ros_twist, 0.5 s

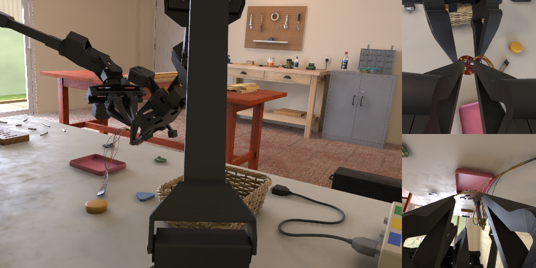R 369 -34 100, -7 70 -71, -96 -24 -14, 34. L 374 -2 130, -16 -77 -62, -98 18 3, 11. Camera -191 -655 317, 77 59 -23, 62 -78 6

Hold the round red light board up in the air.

right_twist: {linear: {x: -0.003, y: -0.001, z: 0.005}, angular: {x: 0.19, y: 0.01, z: 0.05}}
right_gripper: {position: 0.024}
left_twist: {linear: {x: -0.003, y: -0.003, z: -0.018}, angular: {x: -0.04, y: -0.10, z: 0.01}}
left_gripper: {position: 0.012}
